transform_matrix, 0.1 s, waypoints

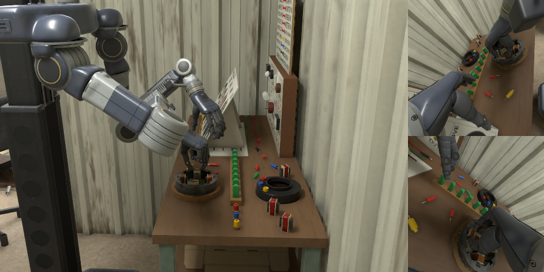R 384 6 66, 3 -2 -100, 100 -2 3, 13, tips 15 27 124, 15 67 125, 7 44 69, -10 41 60, -22 40 55. L 398 186 120, 0 0 -100, -71 71 -1, 96, tips 15 12 123, 21 -106 124, 4 -106 125, -13 -107 122, -28 -104 102. Base. Camera 489 -1177 583, -6 94 -33, 100 6 -1
right matrix: 0.016 0.999 0.028 0.384 1.000 -0.015 -0.016 0.006 -0.016 0.028 -0.999 0.066; gripper: 0.013; thumb: 0.015 0.027 0.124; index: 0.015 0.067 0.125; middle: 0.007 0.044 0.069; ring: -0.010 0.041 0.060; little: -0.022 0.040 0.055
left matrix: -0.706 -0.708 0.003 0.398 -0.708 0.706 -0.005 0.186 0.001 -0.006 -1.000 0.120; gripper: 0.096; thumb: 0.015 0.012 0.123; index: 0.021 -0.106 0.124; middle: 0.004 -0.106 0.125; ring: -0.013 -0.107 0.122; little: -0.028 -0.104 0.102
base: 0.000 0.000 0.000

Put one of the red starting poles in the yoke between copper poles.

right matrix: -0.487 0.874 0.013 0.477 0.874 0.487 -0.002 -0.066 -0.008 0.010 -1.000 0.078; thumb: 0.015 0.026 0.124; index: 0.016 0.067 0.125; middle: 0.006 0.044 0.072; ring: -0.010 0.041 0.065; little: -0.021 0.039 0.059
left matrix: -0.701 -0.713 0.001 0.397 -0.713 0.701 -0.003 0.185 0.002 -0.003 -1.000 0.121
